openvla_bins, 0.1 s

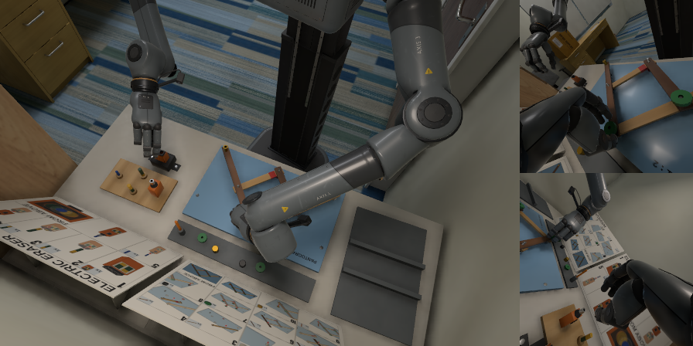R -277 -66 830, -20 80 56, 26 60 -76, 30, tips 17 23 123, 26 70 124, 6 70 124, -13 40 67. L -22 139 847, -2 48 88, 59 72 -38, 29, tips 17 -24 123, 26 -69 125, 6 -70 124, -13 -41 66. Base. Camera 1696, 3 -47 -88

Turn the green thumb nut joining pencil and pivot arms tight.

128 128 128 128 128 128 81 128 128 128 128 128 128 128 128 128 128 128 128 128 128 128 128 113 98 77 128 128 128 128 128 128 128 128 128 128 128 128 128 128 128
